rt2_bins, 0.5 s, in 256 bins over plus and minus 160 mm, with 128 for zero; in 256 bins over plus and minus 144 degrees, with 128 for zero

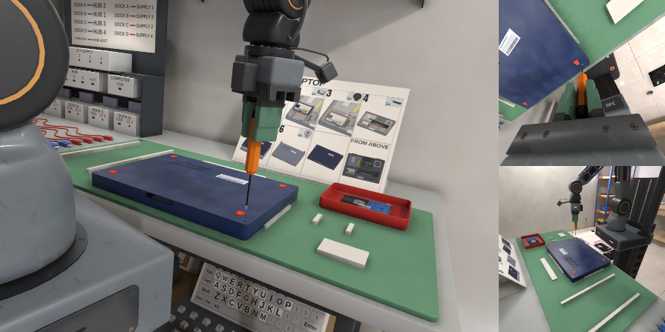R 387 -35 177, 1 1 -100, -31 -95 -1, 18. Base. Camera -10 -317 257, 78 57 -27, 61 -78 12

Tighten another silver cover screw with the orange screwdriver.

0 124 125 122 128 128 128 229 128 128 128
